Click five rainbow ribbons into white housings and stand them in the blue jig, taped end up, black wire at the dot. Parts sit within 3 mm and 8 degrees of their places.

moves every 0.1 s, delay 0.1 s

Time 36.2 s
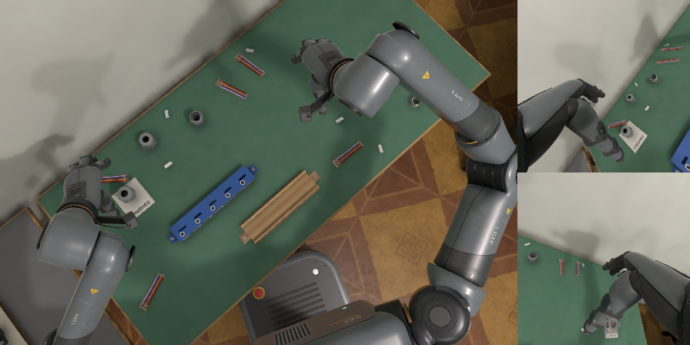C580 R522690327500600500464500593096t517487622i529606624m506607625r482607621e607682282 L419702273499600500535500406096t517513622i529394623m506393625r482393621e404705179

hold
R500497500 L500498500
R500492500e500492500 L500492500e500492500
R500484500e500484500 L500484500e500484500
R501477499e500478500 L500477499e500478501
R501474499e499477500 L501474499e500477502
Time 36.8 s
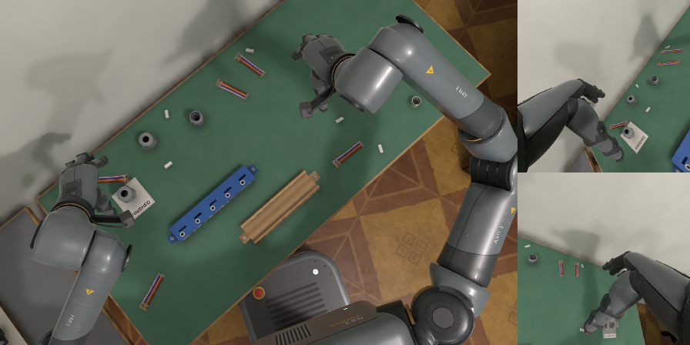C580 R522685327500600500464500593096t517487622i529606624m506607625r482607621e607679282 L419697273499600500535500406096t517513622i529394623m506393625r482393621e404702179

R500475500e499478500 L500475500e500477502
R500479500e499480500 L500479500e500479500
R500483500e500482500 L500483500e500482499
R500483500e501482500 L500483500e500483500
R500481500e500481500 L500481500e500481500
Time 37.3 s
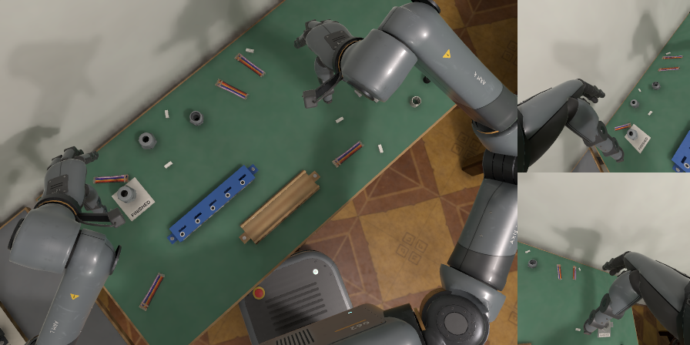C580 R522674327500600499464500593096t517487622i529606624m506607625r482607621e607667282 L419686273499600500535500406096t517513622i529394623m506393625r482393621e404690180

R500481500e500481500 L500481500e500481500
R500482500e500482500 L500482500e500482500
R500486500e502484500 L500486500e500484498
R500493500e502489500 L500493500e500489497
hold
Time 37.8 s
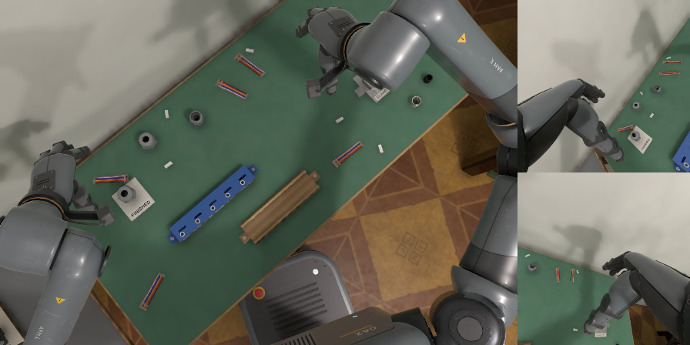C580 R522664327500600500464500593096t517487622i529606624m506607625r482607621e607658282 L419676273499600500535500406096t517513622i529394623m506393625r482393621e404680180

hold
hold
L500499500
hold
Lm500504500
Lm500524498r501516502
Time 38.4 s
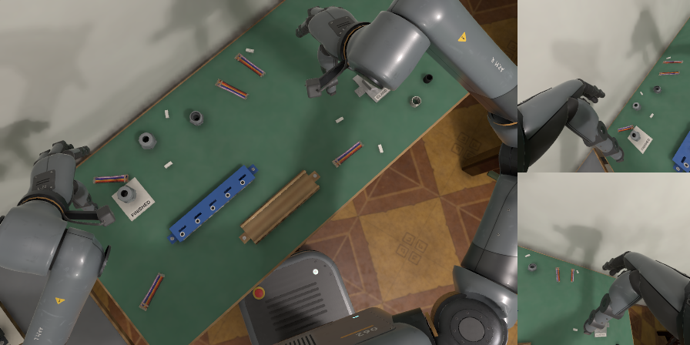C580 R522665327500600500464500593096t517487622i529606624m506607625r482607621e607657282 L419677273499600500535500406096t517513622i529394623m506393625r482393621e404679179

Lm500550481r504543493
Li500501500m500556457r505562466
Lm500536457r503549449
Lm500514472
Lr500505479
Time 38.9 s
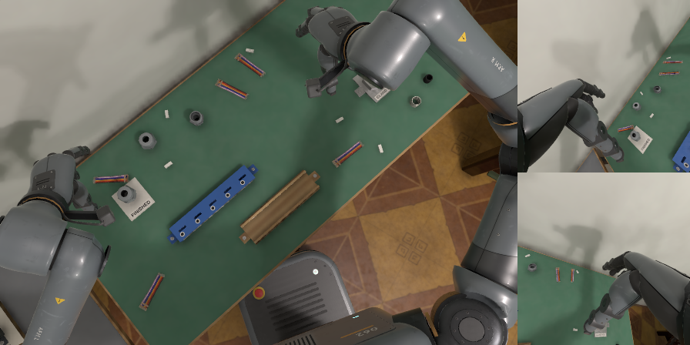C580 R522665327500600500464500593096t517487622i529606624m506607625r482607621e607657282 L419677273499600500535500406072t517513622i529395624m506454583r487459582e404679179

Lm500501495r500501493
Lt500499500i500504501r500500495
L501505501501502501500t500493502i499512502
L503511503503505502500t500488502i499516499
L505523507505509505500t500486501i499514496
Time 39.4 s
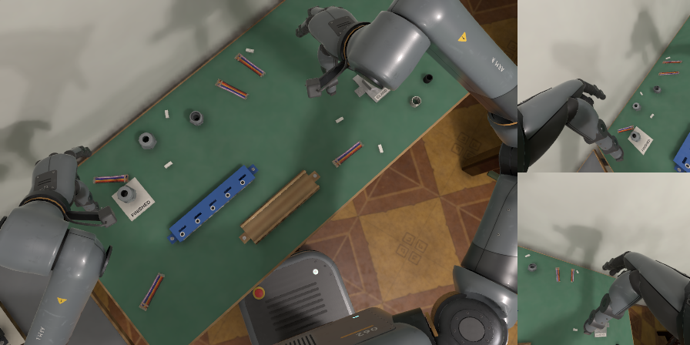C580 R522665327500600500464500593096t517487622i529606623m506607625r482607621e607657282 L419678274498600501533501406064t517510623i528403625m506456576r487460568e404680179

L507534511507513507500i499511490
L509544514509516509500t500494500i499511486
L511551516510519512500i499511489
L513554516510520514500t500499496i500509493
L513555516510520514500t500494492i500503498
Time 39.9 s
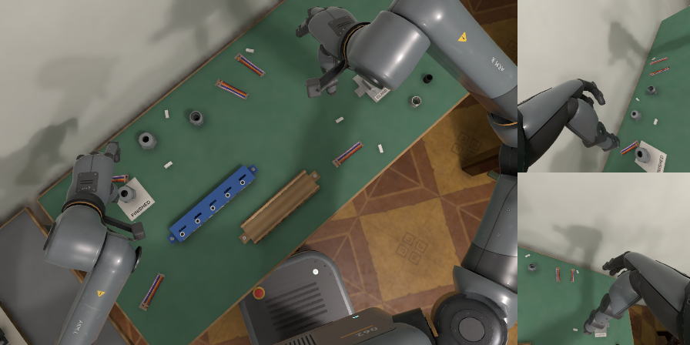C580 R522665327500600500464500593096t517487622i529606624m506607625r482607621e607657282 L423700281484597517503518402041t517497624i527424610m506456575r487460567e407692171

L512556517509520515500t500488484i500503499
L512556517508520516500t500489486i500502500
L513556517507519517500t500491491
L512556517507518518500t500501502i500502500m500500499r500500499
L512555517506517518500t500494499i499508498m500501497r500500498
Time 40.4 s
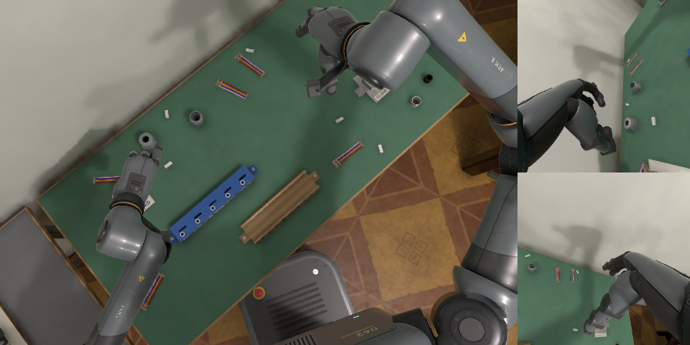C580 R522665327500600500464500593096t517487622i529606623m506607625r482607621e607657282 L430730291467585540461526412024t517483608i526428609m506456575r487460567e413706166

L511553516505516518500t500497499i500499500m500501500r500500499
L509546513504512515500t501494496i500502499m500500499
L507537509503509511500t500499499i500496501m500500501r500500501
L504525505501505507500i500498501
L502514502501502503500
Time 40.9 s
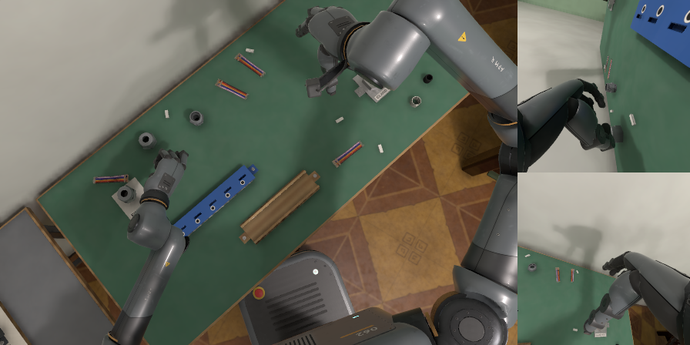C580 R522665327500600500464500593096t517487622i529606624m506607625r482607621e607657282 L434754299456572555435517426019t518478607i526430608m506456574r487460566e419717169

L501506500
L500502499500500500500
hold
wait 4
L499502501
L498506501
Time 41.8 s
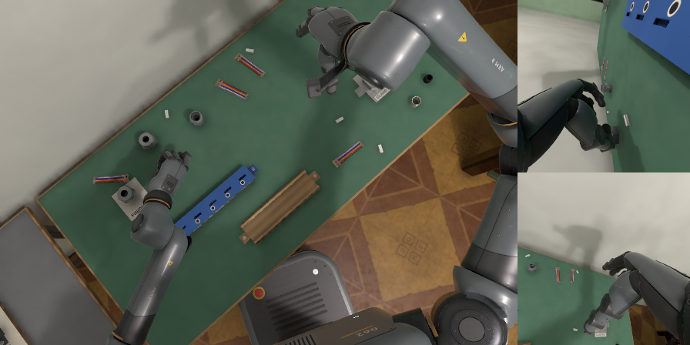C580 R522665327500600500464500593096t517487622i529606624m506607625r482607621e607657282 L434756299456571555434517426020t517479608i526429609m506456575r487460567e421719169

L498511501
L497514502
L496516502
L497517502
L499515501
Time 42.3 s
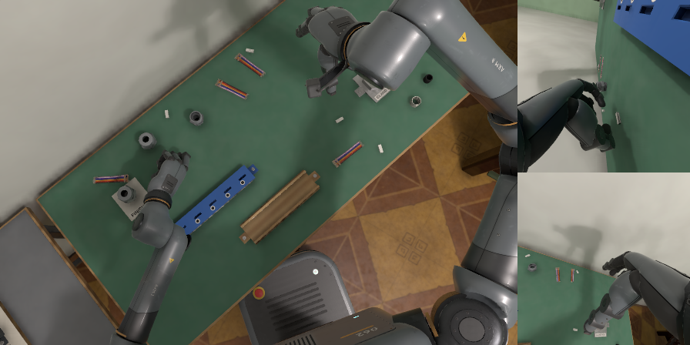C580 R522665327500600500464500593096t517487622i529606623m506607625r482607621e607657282 L433762300456571555434517426020t517479608i526429609m506456575r487460567e423721170

L499510500
L499506500
L500504500
hold
hold
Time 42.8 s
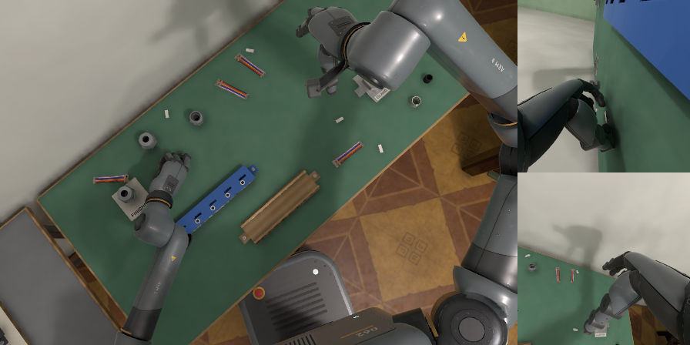C580 R522665327500600500464500593096t517487622i529606623m506607625r482607621e607657282 L432767300456571555434517427020t517479608i526429609m506456575r487460567e425723170

hold
Lt500495500i499505500
hold
Li499505500
Li499505500
Lt500498500i499505500
